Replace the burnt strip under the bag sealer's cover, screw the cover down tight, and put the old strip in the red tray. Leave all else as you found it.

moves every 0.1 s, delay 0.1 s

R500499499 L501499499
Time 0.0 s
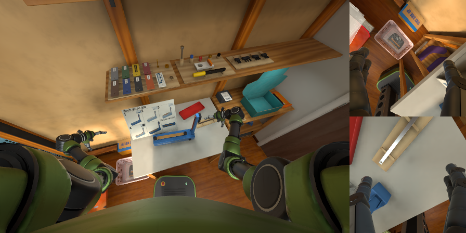C558 R585709368494599515592511463126t500425646i512574647m488574647e570646274 L354709329497599517558488581126t500575645i512426647m488426647e419646260 E500558

hold
hold
hold
R501500499 L500499499
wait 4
R501500498t500501500i500499500m500499500 L504500499501501502500t500499500i500501500m500501500
R502502493501497498500t500509500i500491500m500491500 L522502497504508510500t500491500i500509500m500509500
R504505488502493496500t500512500i500488500m500488500 L542502496508517520500t500488500i500512500m500512500
R506508483503490494500t500511500i500489500m500489500 L555495497511524529500t500489500i500511500m500511500
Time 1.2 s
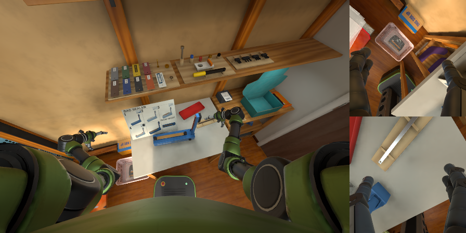C558 R585710366495599516594510466116t500433646i512566647m488566647e570646273 L360710328489597521565491576117t500568646i512434647m488434647e427649256 E500558

R508510480503489493500t500503500i500498500m500498500 L556484501513529534500t500489500i500511500m500511500
R508510478503488492500t500517502i500488502m500488502 L552472507514532537500t500489500i500511500m500511500
R507510477503487492500t500504500i500498500m500498500 L547463514515534539500t500489500i500511500m500511500
R506510476503487492500t500518501i500486501m500486501 L543455520516536541500t500489500i500511500m500511500
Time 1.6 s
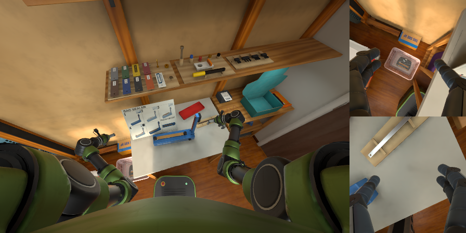C558 R587713360501598519598503480093t500446647i512556648m488556648e567648268 L376702331463582544586513549090t500554646i512447647m488447647e447652242 E500558

R506509476503486492500t500494498i500503498m500503498 L541449526516537542500t500489500i500511500m500511500
R506509475502486492500 L542444530517539544500t500489500i500511500m500511500
R507509474502485492500 L544441534517541546500t500489500i500511500m500511500
R507509473502485492500 L549440536517542547500t500489500i500512500m500512500
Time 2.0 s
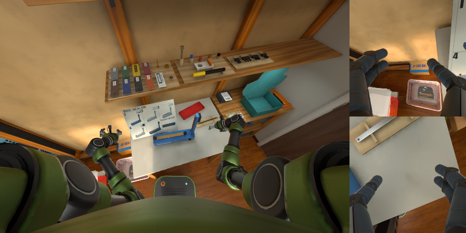C558 R590717352507597523600494496099t500441646i512558647m488558647e566650262 L390684342456549575584552516065t500541646i512460647m488460647e457651232 E500558

R507508472501484491500 L554441538517543548500t500488500i500512500m500512500
R507507472501484491500 L561446537517544550500t500488500i500512500m500512500
R507507472500484492500 L566451536518545551500t500495499i500504499m500504499
R507507472500485492500 L572459533517545552500t500483495i500513497m500513497
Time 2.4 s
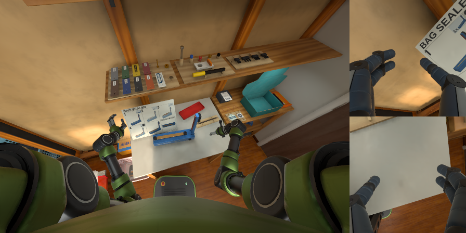C558 R592719343512596526598484514102t500440645i512559646m488559646e563651256 L410664355483513598544590496039t500528646i512472647m488472647e456650228 E500558

R508506473500485492500 L576467530517545553500t500496499i500503499m500503499
R508505472499485492500 L581477526517545554500t500485495i500512497m500512497
R508505473499485492500 L584487522517545554500t500503502i500498501m500498501
R508504472498486492500 L585498517517544554500t500505502
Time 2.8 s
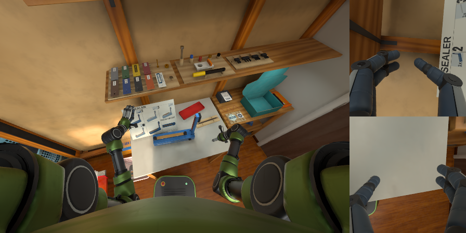C558 R595721334516595528592475531102t500440645i512559646m488559646e560652250 L438655365533498594484598508019t500517642i512481645m488481645e451651230 E500558

R508503473498486492500 L585507513517544554500
R508502474498486492500 L584517508517543555500i500498501m500498501
R507501475498486493500 L582525504517543555500
R507501475498487493500 L579532499517542554500
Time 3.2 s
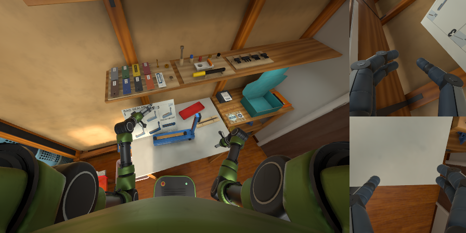C558 R598723326519594529583468546102t500440645i512559646m488559646e557652245 L467660368571516568442568545032t500525645i512476646m488476646e447652237 E500558

R506500475498487493500 L575537495517541553500
R505499475498487493500 L571542490517540551500
R504498477498487493500 L566544486518539550500
R503497477498487493500 L561546480518538548500
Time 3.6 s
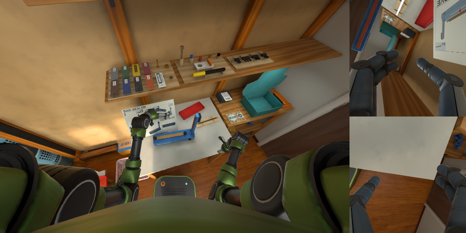C558 R600722318522593531572463559102t500440645i512559646m488559646e554652239 L492674365576552539446519582032t500525645i512476647m488476647e446652244 E500558

R502496478498487494500 L557547476518537546500
R501496478498487494500 L551546470517536544500
R501495479498488495500 L546545466517536542500
R499495480498488495500 L540543462517534539500
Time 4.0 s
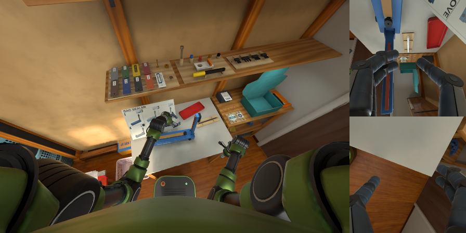C558 R600721311524592532560460570102t500440645i512559646m488559646e550651234 L510690356554581524486481597032t500525645i512476647m488476647e447652246 E500558

R498494481498488495500 L535542458516533536500
R497494482498489496500 L528539455516531533500
R497494483498490497500 L522535456514529529500
R498496488498493498500 L514524468510520520500
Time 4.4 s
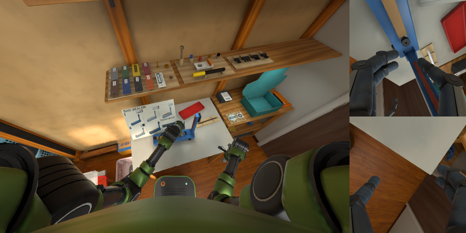C558 R600719305524591533548459578102t500440645i512559646m488559646e547651230 L520704342527593526532466589032t500525645i512476647m488476647e446652244 E500558

L507512482505511510500
hold
L500501498
hold
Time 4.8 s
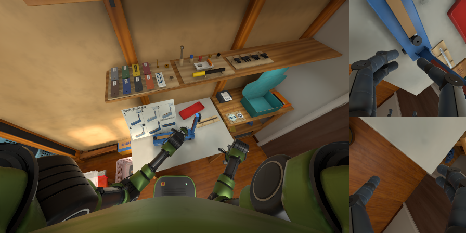C558 R600719304523592533545460580102t500440645i512559646m488559646e546650229 L521708338521594528544466583032t500525645i512476647m488476647e445652243 E500558

hold
R499499499
hold
R499498498 L499498498
hold
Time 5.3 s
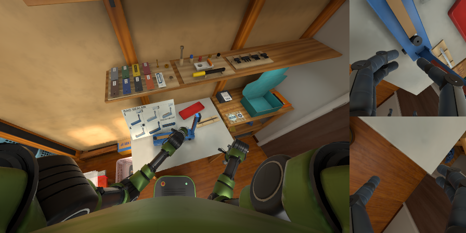C558 R599719304523592533545460580102t500440645i512559646m488559646e546650229 L521708338521594527543466583032t500525645i512476647m488476647e445652243 E500558

R499499499 L499499498
hold
hold
B500498503
B500493512
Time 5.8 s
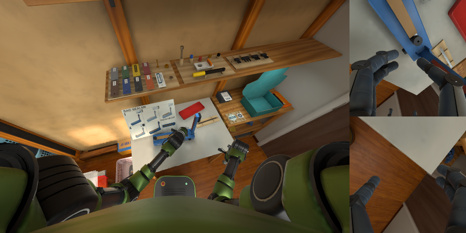C558 R600719304523592533545460580102t500440645i512559646m488559646e546650228 L521708338521594527543466583032t500525645i512476647m488476647e445652243 E500558

B500487524
B501480536
B502473547
B502467557
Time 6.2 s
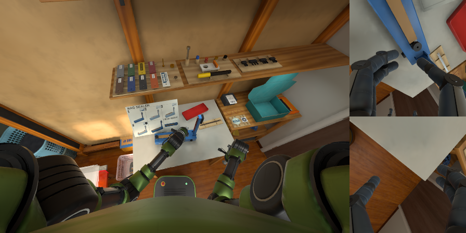C558 R600719304524591533545460580102t500440645i512559646m488559646e547650229 L522707338521594527543466583032t500525645i512476647m488476647e446652243 E500558

B502462565
B503459571
B503458574
B503458576
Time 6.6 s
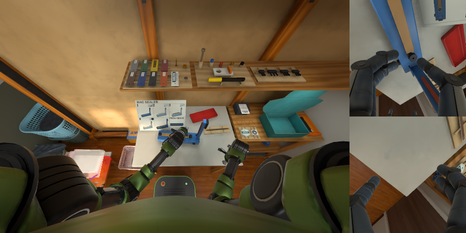C558 R599719304523592533545460580102t500440645i512559646m488559646e546650229 L521707338521594527543466583032t500525645i512476647m488476647e445652243 E500558

B503458575
B504459572
B503462567
B502466560
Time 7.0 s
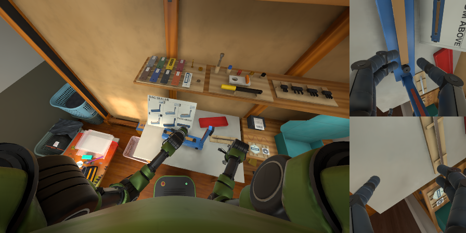C558 R599719304523592533545460580102t500440645i512559646m488559646e546650229 L521708338521594527543466583032t500525645i512476647m488476647e445652243 E500558

B501471550
L498499499 B501477540
B501484528
B500492516
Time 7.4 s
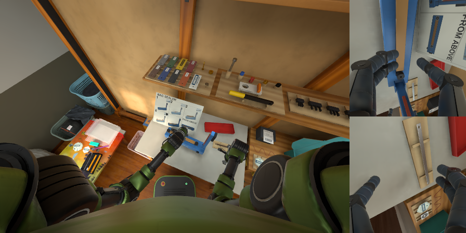C558 R599719304523592533545460580102t500440645i512559646m488559646e545650229 L520708338521594527543466583032t500525645i512476647m488476647e444652243 E500558

hold
hold
hold
hold
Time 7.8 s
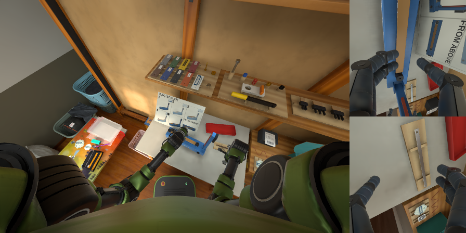C558 R599719304523592533545460580102t500440645i512559646m488559646e547650229 L521708338521594527543466583032t500525645i512476647m488476647e446652243 E500558

hold
E499500
E483505
E455513
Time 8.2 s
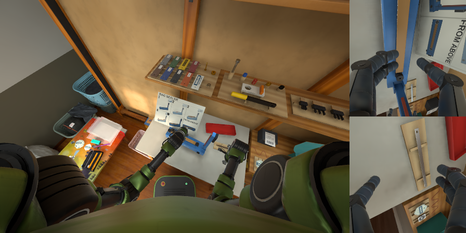C558 R598719305523592533544460580102t500440645i512559646m488559646e546650229 L519707338521594528542466584032t500525645i512476647m488476647e445652242 E499558

E425522
E408527
E413525
E439518
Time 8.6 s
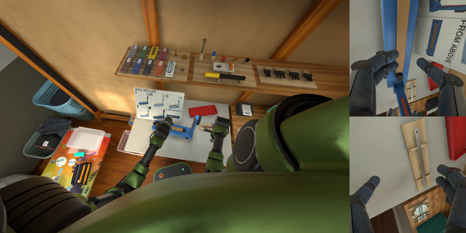C564 R568717336510592539514460591102t500440645i512559646m488559646e544649247 L483706340510594533511466593032t500525645i512476647m488476647e445650225 E479564

hold
hold
hold
hold
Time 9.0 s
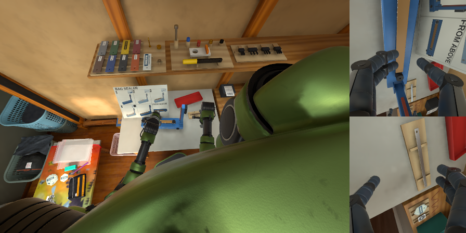C566 R556717343506592540504460592102t500440645i512559646m488559646e543648252 L471705338506594534501466594032t500525645i512476647m488476647e446650219 E473566

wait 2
L511490498497500499500
L523483498494500499500
L541489501491504499500
L554505504489509501500
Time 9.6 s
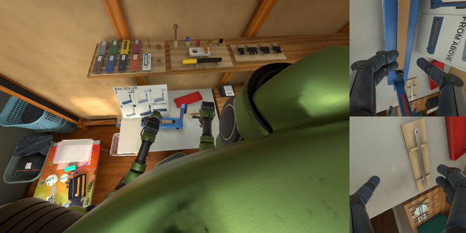C566 R556717343506592540504460592102t500440645i512559646m488559646e543648252 L475702338507595530501470595032t500525645i512476647m488476647e447650223 E473566

L559522507484515505500
L556532509480518509500
L544534508481517509500
L531531505485513507500
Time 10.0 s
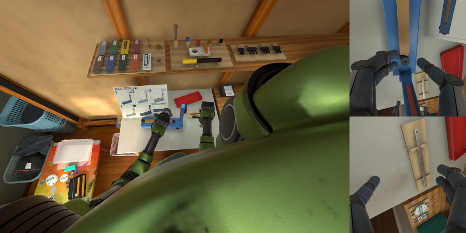C566 R556717343506592540504460592102t500440645i512559646m488559646e542648252 L494710340504599511518488598032t500525645i512476647m488476647e455647240 E473566

L517521501491508503500
hold
hold
L500499499500500500500
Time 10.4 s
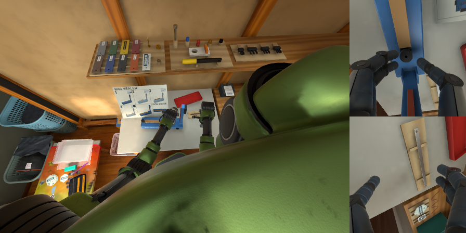C566 R556717343506592540504460592102t500440645i512559646m488559646e542648252 L499717340500600500527500596032t500525645i512476647m488476647e458645246 E473566

hold
hold
hold
hold
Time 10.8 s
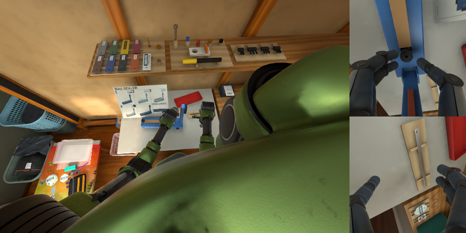C566 R556717343506592540504460592102t500440645i512559646m488559646e542648252 L500717341500600500527500596032t500525645i512476647m488476647e459645247 E473566

hold
L498499498
hold
hold
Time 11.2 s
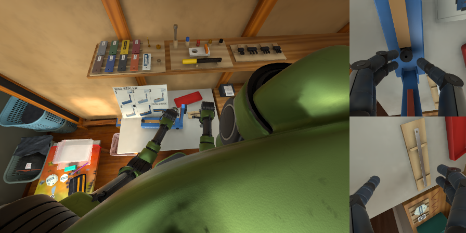C566 R556717343506592540504460592102t500440645i512559646m488559646e542648252 L499717341500600500527500596032t500525645i512476647m488476647e459645246 E473566

hold
hold
L501506499497500500500
L501512500494500501500
L501514500493500501500
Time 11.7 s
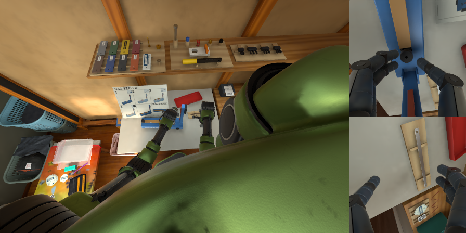C566 R556717343506592540504460592102t500440645i512559646m488559646e542648252 L499718341500600498527502596032t500525645i512476647m488476647e460645248 E473566

L500512500
L500507499
hold
hold
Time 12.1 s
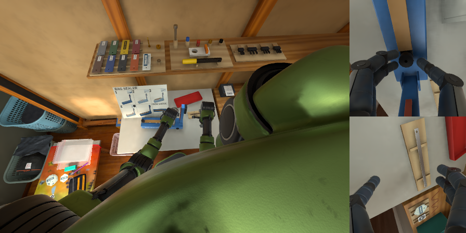C566 R556717343506592540504460592102t500440645i512559646m488559646e542648252 L500722340499600493527507596032t500525645i512476647m488476647e461643251 E473566

hold
Lt500495500i500505500m500505500
hold
Li500505500m500505500
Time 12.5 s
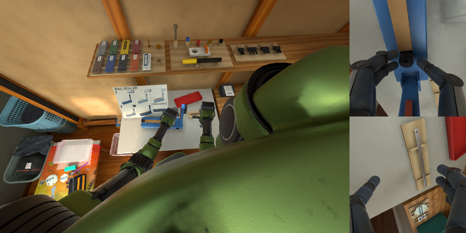C566 R556717343506592540504460592102t500440645i512559646m488559646e542648252 L500722341499600493527507596026t500522645i512479647m488479647e461643251 E473566

Lt500495500i500505500m500505500
Lt500495500i500501500m500505500
Li500500499m500501500
Lt500498499i500503499m500502499
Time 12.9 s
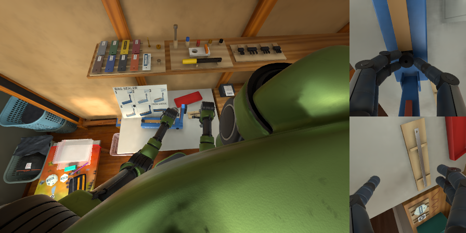C566 R556717343506592540504460592102t500440645i512559646m488559646e542648252 L500722341499600493527507596020t500518646i512480647m488482647e461643251 E473566

Lt500493497i500508498m500506498
Lt500490496i500511497m500509497
Lm500509497
Lm500509497
Lt500490496
L500499499500496500500m500509497
L500499499500490500500
L499499499500484500500i500510497
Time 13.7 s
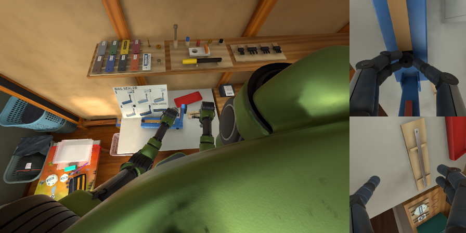C566 R556717343506592540504460592102t500440645i512559646m488559646e542648252 L500722341499600493525507597017t500516645i512482646m488483646e461643251 E473566

L499499499500480500500t500489496m500510497
L499499499500479500500
L499499499500479501500t500488495i500511496m500511496
L499499499501479501500
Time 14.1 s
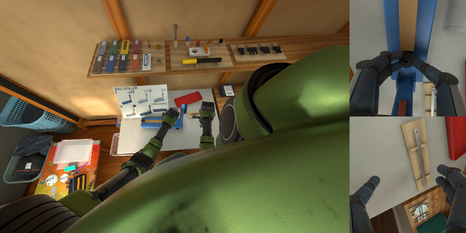C566 R556717343506592540504460592102t500440645i512559646m488559646e542648252 L499722341501600492503507600017t500516645i512482646m488483646e462643252 E473566

L499499499501479500500t500487495
L499499499501483500500i500512496
L499499499500489500500m500511496
hold
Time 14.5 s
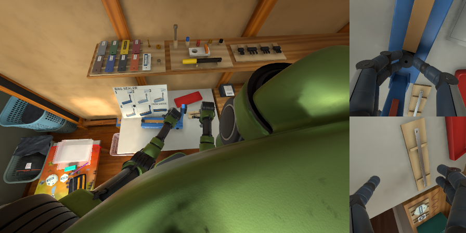C566 R556717343506592540504460592102t500440645i512559646m488559646e542648252 L499722341502600493481507598016t500516645i512482646m488483646e463642253 E473566

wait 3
Lt500493497i500506498m500506498
Lt500501500i500501500m500501500
Lt500502500i500499500m500499500
Lt500503500i500497500m500497500
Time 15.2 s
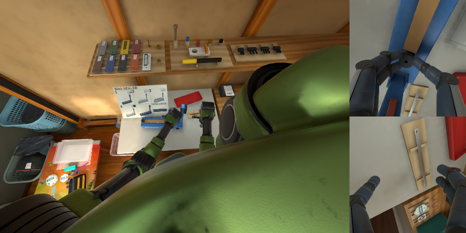C566 R556717343506592540504460592102t500440645i512559646m488559646e542648252 L499722341502600493478507597020t500518645i512481647m488482647e464642253 E473566

Lt500503500i500496500m500496500
Lt500503500i500496500m500496500
hold
Lt500502500i500499500m500498500
L494499494501504498500t500502501
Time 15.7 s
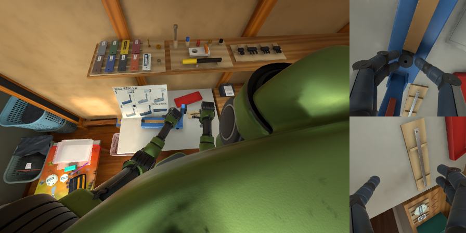C566 R556717343506592540504460592102t500440645i512559646m488559646e542648252 L499722341502600493478507597027t500521645i512477647m488478647e464642253 E473566

L484497486504510493500t500502501
L478497478506515489500
L481498472507519487500t500501500
L494499472507516488500
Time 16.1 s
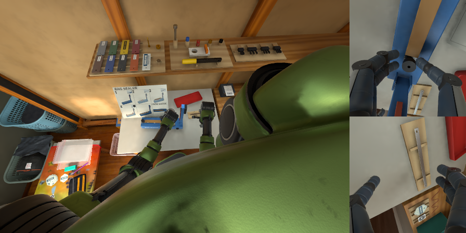C566 R556717343506592540504460592102t500440645i512559646m488559646e542648252 L494721336509600496490505599029t500524646i512477647m488477647e455647241 E473566

L512500475
L526501485502505496500
L534500498
L532500511
